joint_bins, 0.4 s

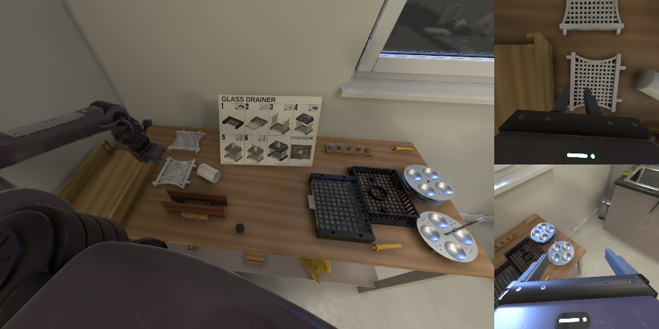R joints 67 123 -54 136 -56 -16 -47, 411 -497 358, 70 -34 -64, -43 -90 1, 110. L joints 106 95 -123 90 -58 -6 -80, 400 584 84, 23 9 -97, 27 -96 -2, 28. Torso joints 780. Base. Head 27 50. Camera 121 35 666, 57 28 -77, 45 -89 0

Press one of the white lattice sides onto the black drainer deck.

128 129 128 128 128 128 128 255 121 126 121 120 144 136 133 66 128 128 128 128 128 128
